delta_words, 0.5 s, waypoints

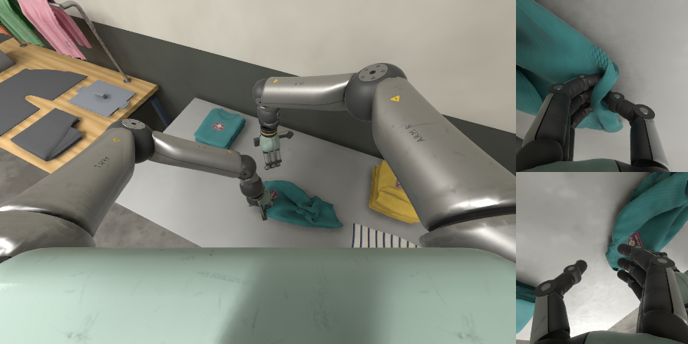R 44 661 435, 4 99 -15, 32 -16 -93, 46, tips 0 -32 145, 23 31 146, 0 31 147, -23 31 146. L 18 773 284, 17 98 11, -96 19 -20, 2, tips 0 6 140, 23 -9 144, 0 -14 146, -23 -7 144. Base. Head 0 60. Camera 1597, 0 87 49, 100 0 0

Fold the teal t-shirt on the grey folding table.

R left 1 down 38 near 37 tipnear 3 tipleft 2 close 1t500500500i500499500m500500500r500499500 L left 7 up 18 near 6 tipaway 14 cw 12 tipright 1 close 2t500488494i500507497m500514495r500504499 B500499500 E500499
